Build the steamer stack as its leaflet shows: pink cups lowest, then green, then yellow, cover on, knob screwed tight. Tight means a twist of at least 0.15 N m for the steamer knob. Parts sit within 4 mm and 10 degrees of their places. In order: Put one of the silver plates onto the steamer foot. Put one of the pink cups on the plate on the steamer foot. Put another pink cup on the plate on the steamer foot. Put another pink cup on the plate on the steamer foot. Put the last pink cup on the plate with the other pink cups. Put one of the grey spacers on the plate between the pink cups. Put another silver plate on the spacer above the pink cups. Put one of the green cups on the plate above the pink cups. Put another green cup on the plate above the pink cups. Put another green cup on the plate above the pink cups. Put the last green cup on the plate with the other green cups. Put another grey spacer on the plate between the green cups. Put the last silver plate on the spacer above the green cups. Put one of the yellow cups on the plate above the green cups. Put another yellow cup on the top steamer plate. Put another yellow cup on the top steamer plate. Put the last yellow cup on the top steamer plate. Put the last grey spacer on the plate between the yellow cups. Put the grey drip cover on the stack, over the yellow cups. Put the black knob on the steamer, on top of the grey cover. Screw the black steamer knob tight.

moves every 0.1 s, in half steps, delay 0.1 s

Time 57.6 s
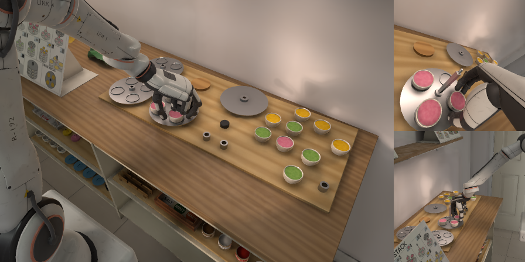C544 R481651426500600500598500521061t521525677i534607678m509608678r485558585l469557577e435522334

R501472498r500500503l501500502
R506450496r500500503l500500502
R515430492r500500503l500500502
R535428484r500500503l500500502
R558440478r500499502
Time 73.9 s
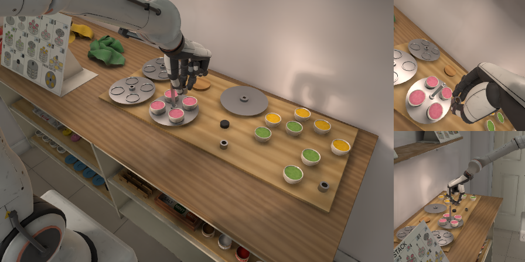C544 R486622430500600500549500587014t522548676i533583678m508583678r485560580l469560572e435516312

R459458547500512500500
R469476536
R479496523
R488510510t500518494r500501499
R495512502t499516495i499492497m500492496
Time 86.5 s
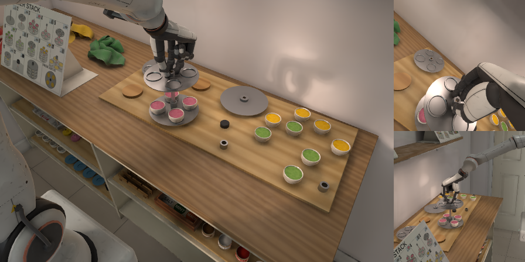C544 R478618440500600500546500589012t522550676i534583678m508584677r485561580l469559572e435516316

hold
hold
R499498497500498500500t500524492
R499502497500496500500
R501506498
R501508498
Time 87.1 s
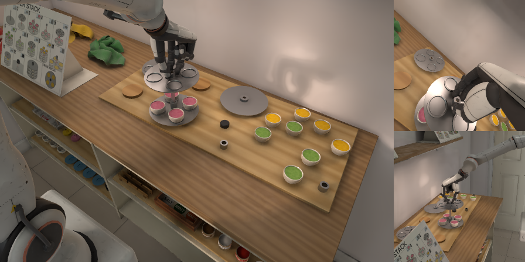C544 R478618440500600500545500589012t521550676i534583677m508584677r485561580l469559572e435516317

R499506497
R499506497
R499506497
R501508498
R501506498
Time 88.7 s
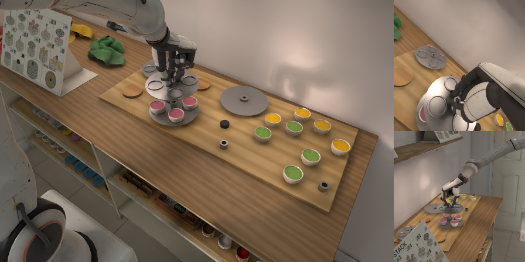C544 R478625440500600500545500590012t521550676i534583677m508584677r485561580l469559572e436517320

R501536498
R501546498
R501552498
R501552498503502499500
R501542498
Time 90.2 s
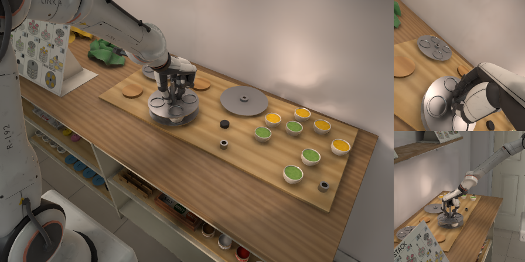C544 R478644440500600500546500589017t522547676i535585678m508586678r485561580l469559572e439520328

Rt500498500i500502500m500502500
Rt500498500i500503500m500503500
Ri500502500m500502500
R502496496t500499500r500499502l501498503
R504480496t500499500m501500500r501500505l500497504
R514466494500498500500i499501500r501499505l501497504
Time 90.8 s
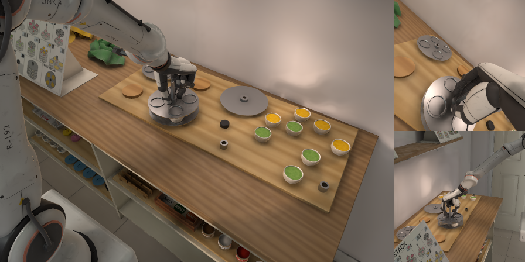C544 R478644440500600500546500589022t522545676i535588678m508589678r485560580l469559573e439520328

R539464488500494500500l500499506
R564474483500492500500r500496506
R577484480502490501500r500497505l501500505
R577494480502488501500r500498505l501499503
R580500479500486500500r500500503l501500502
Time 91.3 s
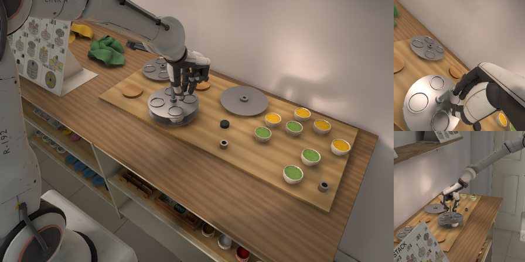C544 R493637436500600500540500592023t522545676i534589678m509589678r486556590l469556582e443520325

R589502479500484500500r500500503l501500502
R594504477500482500500r499501502
R599504476501480498500
R602504475501480498500r500501501
R605506472501480498500
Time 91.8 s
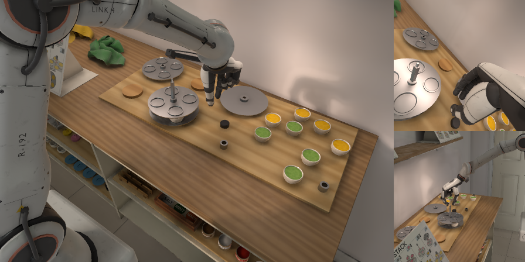C544 R515638432500600500526500597023t522545676i534589678m509589678r486557593l470555584e453523329

R603508473501478498500
R605506474501478498500
R605506474500480500500
R605506474500482500500
R605506474501482498500
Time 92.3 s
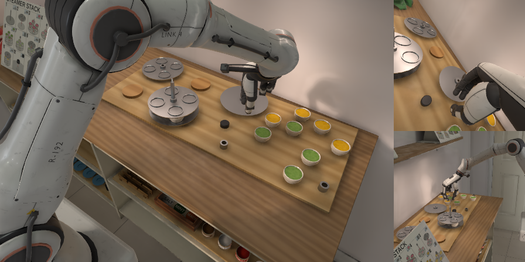C544 R547640424500600500503500600023t522544676i534589678m509589678r486557594l470555584e477537334

R602506475501482498500
R599510476500484500500
R594514477500488500500
R577516480501492498500
R551516487
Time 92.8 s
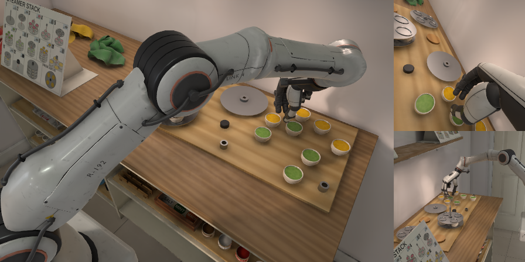C544 R574643418499600500488500599023t522544676i534589678m509589678r486557594l470555584e497560336

R528516494
R510510498m500501500
hold
hold
hold
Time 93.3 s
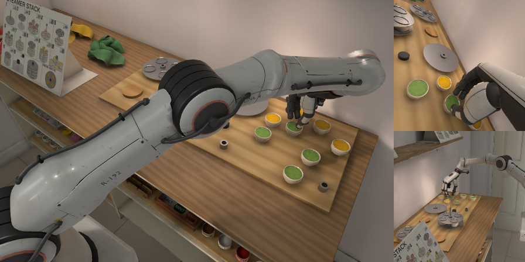C544 R580646417500600500487500599023t522544676i534589678m509589678r486557594l470555584e499564336

R498498499500500500500
Rt500498500i500502500m500501500
R498502499t500492500i500507500m500506500
R498508499t500487500i500512500m500512500
R498514499t500484500i500516500m500516500
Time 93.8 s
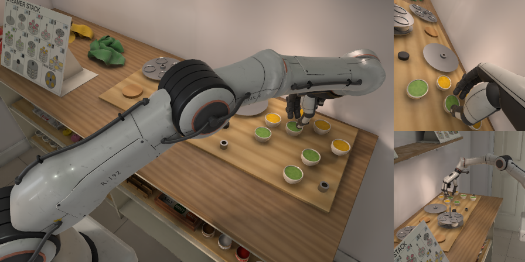C544 R580646417500600500487500599028t521542676i534591678m509591678r486557594l470555584e499565336

R498516499
R498516499
R498516499
R498516499
R498514499
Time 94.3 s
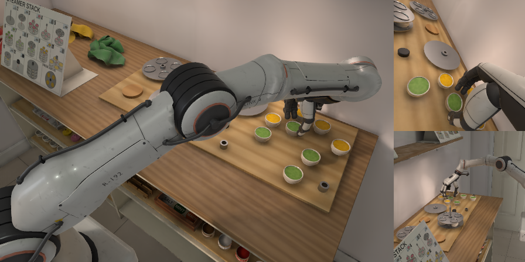C544 R580652417500600500487500599060t521526676i534607678m509607678r486557594l470555584e500567337

R498512499
R498512499
R498510499
hold
hold
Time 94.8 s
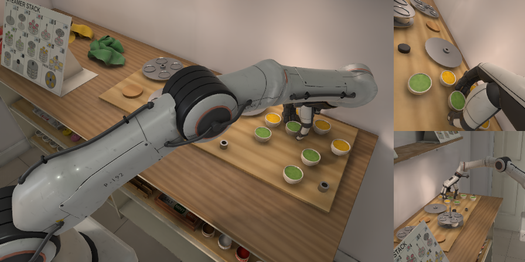C544 R581655417500600500487500599060t521526676i534607678m509607678r486557594l470555584e501568337

hold
hold
hold
R496496498
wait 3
Rt500503500i500498500m500497500
Rt500505500i500496500m500495500
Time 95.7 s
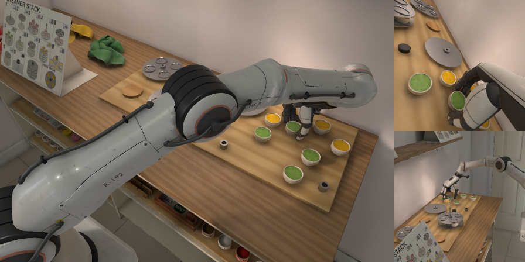C544 R580655417500600500487500599060t521526676i534607678m509607678r486557594l470555584e501567337

hold
Rt500504500i500496500m500495500
Rt500503500i500496500m500495500
R497498501t500498500m500499500
Ri500496500m500501500
Rt500503499i500501500m500498499
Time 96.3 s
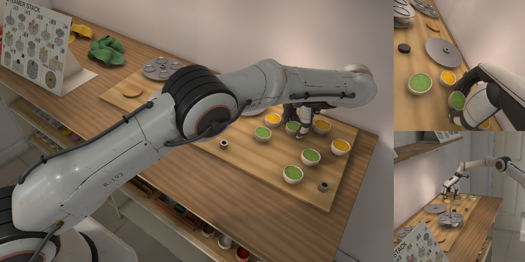C544 R580655417500600500487500599050t521529676i534600678m509601678r486557594l470555584e501567337

Rt500510499i500498500m500495499r500500497l500500497
Rt501515498i499495499m500492498r500500496l501500496
R498494499t501515498r500500496
R496478498i499494499m500491498r500500496l501501496
R493460501i499493499r500500496
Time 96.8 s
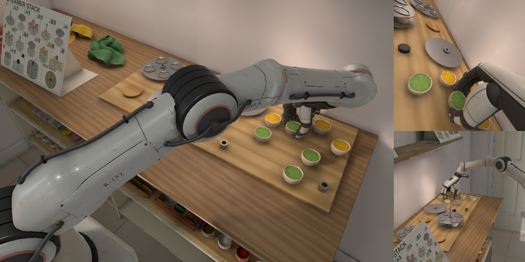C544 R580655417500600500487500599046t522532676i533600678m509600678r486557590l470556581e500567337

R480440504r499500496l501501497
R462434510t501514497r499501496l500501497
R437436518
R417448523r500501496l500501497
R410466524
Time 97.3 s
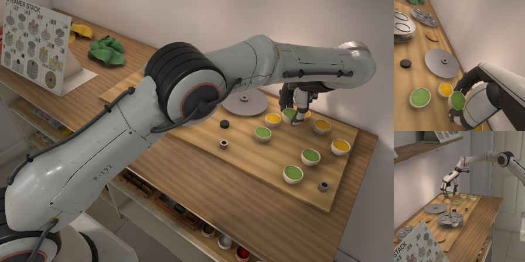C544 R570640420500600501487499599046t522532676i533599678m509600678r486558584l470558576e490551336

R404478526r500501497l500501497
R401486529
R401488529r499502499l500501499
R402490527
R402490527r499502499
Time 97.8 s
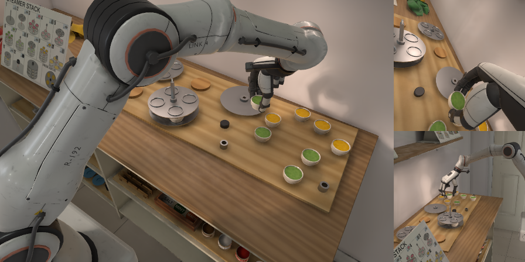C544 R547635427501600500487500599046t522532676i533599678m509600678r486559580l469559572e477538335

R401490529
R401490529
R404490526
R402492527
R403492528
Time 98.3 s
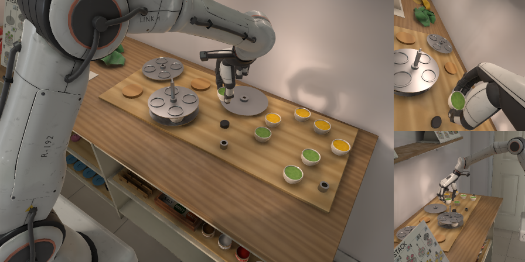C544 R517633436501600500487500599046t522532676i533599678m509600678r485560580l469559572e460527333

R402494527
R415498523
R428504518
R454508513
R472512506
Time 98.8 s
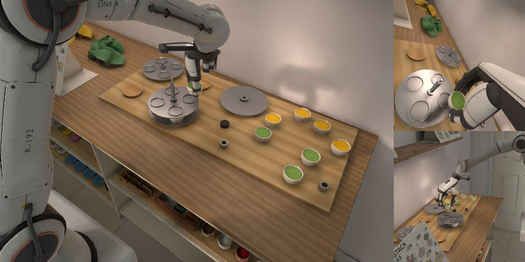C544 R496633442501600500487500599046t522532676i533599678m509600678r485560580l469559572e452524333

R488508501
R496500498
hold
hold
hold
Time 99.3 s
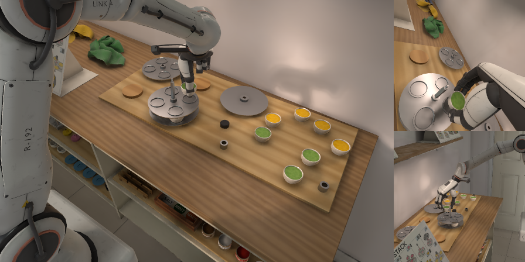C544 R492635443501600500487500599046t522532676i533599678m509600678r485560580l469559572e451524333

hold
hold
R502498496
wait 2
R499500497
R499508497t500514497r500501499
R500516500
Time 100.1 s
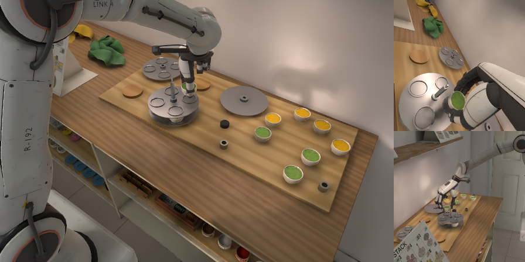C544 R492636443500600500487500599046t522532676i533599678m509600678r485560580l469559572e451524333

R500520500
R501520498
R499520497
R499516497
R499508497
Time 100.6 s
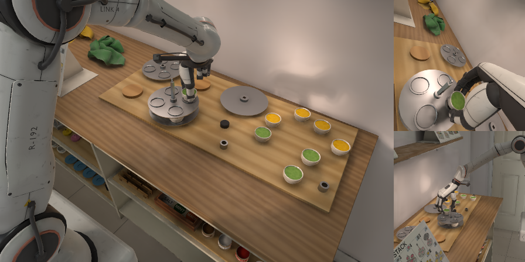C544 R492642443500600500487500599046t521532676i533599678m509600678r485561579l469559572e452526336

R501500498
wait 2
Rt500511498i500496499m500494498
Rt500504500i500499500m500498500
Rt500499500i500501500m500501500
Rt500499500i500501500m500501500
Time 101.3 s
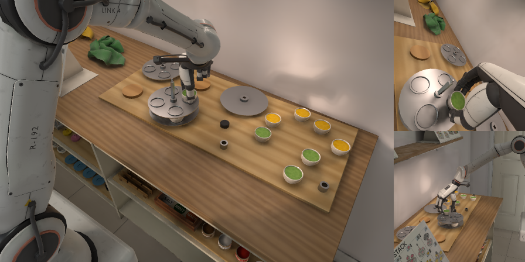C544 R492642443500600500487500599047t521531676i534599678m509600678r485561579l469559572e453526336

Rt500498500i500502500m500502500
Rt500498500i500503500m500502500
Rt500495500i500506500m500506500r500499502l500499502
Rt500496500l500500504
Rr500497508l500499505
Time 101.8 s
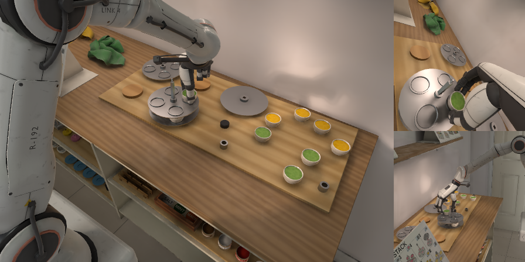C544 R492642443500600500487500599057t521527677i534605678m509606678r486560581l468559573e452526336

Ri500501500r500498506l501497508
R499496497t501500500
R500480496r500500503l501499503
R504462496r500500503l501500503
R518444487r500500503
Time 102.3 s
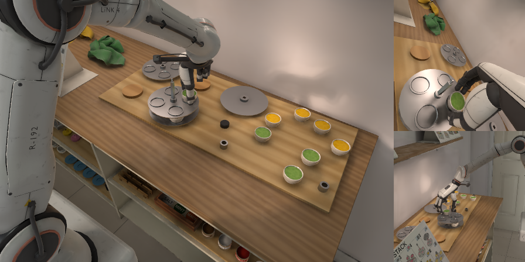C544 R492641443500600500487500599061t521525677i534607678m509608678r486558588l469556582e452525335

R535440475r500500503
R557452461499498502500r500500503
R578472452499496502500
R588494443499494502500r500499502
R592506441
